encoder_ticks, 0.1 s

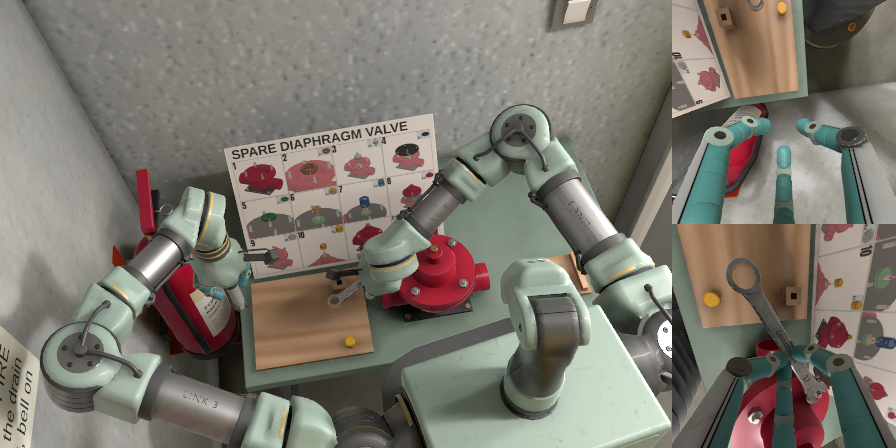R joints 101 -2 -114 111 -135 84 -46, 442 75 127, 38 3 -92, 71 -64 27, 3, tips 0 -4 145, 16 10 147, -6 3 146. L joints 129 58 -128 113 -103 96 -150, 433 340 250, 0 1 -100, -98 -22 0, 34, tips 0 25 147, 22 -12 146, -21 -12 147. Torso joints 387. Camera -220 238 1307, 57 -9 -82, -29 -95 -10
3202,2029,747,3306,512,3000,1527,3,0,-4,145,16,10,147,-6,3,146,3515,2710,591,3329,880,3135,341,34,0,25,147,22,-12,146,-21,-12,147,387

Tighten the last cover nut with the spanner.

3190,1998,758,3230,535,3045,1563,40,0,23,123,-22,-13,113,30,-17,109,3515,2710,591,3329,880,3135,341,34,0,25,147,22,-12,146,-21,-12,147,387
